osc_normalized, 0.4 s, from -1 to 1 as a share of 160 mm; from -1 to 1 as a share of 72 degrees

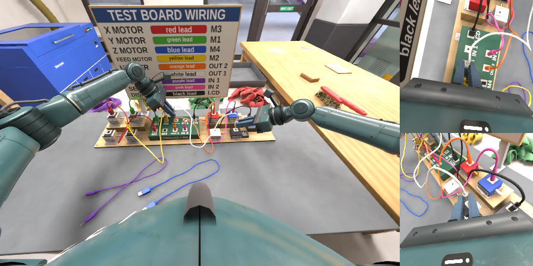R 523 -164 81, 35 74 -58, 90 -44 -1, 11. L 586 119 84, 3 -52 -85, -100 -5 0, 11. Base. Head 0 47. Camera 109 0 466, 68 0 -73, 0 -100 0

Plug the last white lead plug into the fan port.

[-0.004, 0.004, -0.015, 0.000, 0.000, 0.000, 1.00, 0.003, -0.002, -0.010, 0.000, 0.000, 0.000, 1.00, 0.000, 0.000, 0.000, 0.000, 0.000]
